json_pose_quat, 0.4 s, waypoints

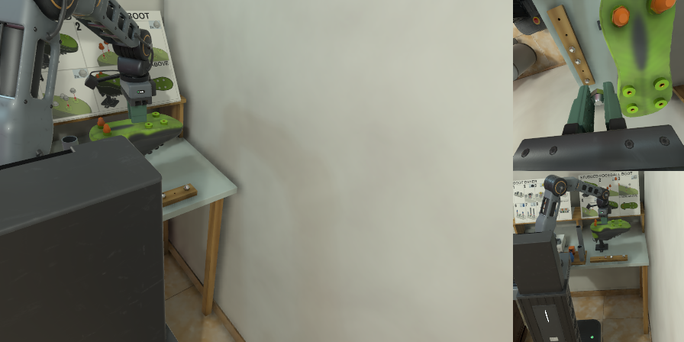R 352 -333 254, -1 0 -100, 99 -16 -1, 16. Base. Camera -442 12 689, 57 -60 -57, -65 -75 14
{"arm": {"position": [0.352, -0.333, 0.254], "rotation": [0.005, -0.762, -0.648, 0.003], "gripper": 0.016}, "base": [0.000, 0.000, 0.000]}

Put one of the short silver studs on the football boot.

{"arm": {"position": [0.389, -0.379, 0.242], "rotation": [0.003, -0.555, -0.832, 0.002], "gripper": 0.009}}
